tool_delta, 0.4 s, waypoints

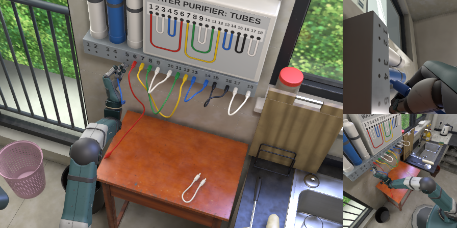R -132 1221 1224, 60 -44 67, -65 -76 8, 0, tips 13 41 126, 17 49 125, 6 47 67. Base. Camera 1649, 3 78 63, 100 -4 0

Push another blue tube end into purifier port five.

R473499459502505501500t503518494i502486494m500499499 B500500500
